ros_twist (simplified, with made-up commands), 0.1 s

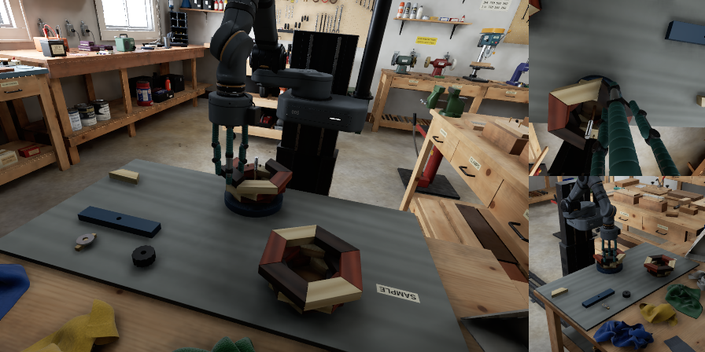R 475 -110 124, 0 0 -100, 81 -59 0, 52. Base. Camera 1058 161 459, -85 -26 -47, -33 94 8

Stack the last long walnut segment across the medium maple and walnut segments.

twist: {linear: {x: -0.003, y: 0.002, z: -0.023}, angular: {x: 0.00, y: 0.00, z: 0.00}}
gripper: {position: 0.043}
cmd_vel: {linear: {x: 0.000, y: 0.000}, angular: {z: 0.00}}
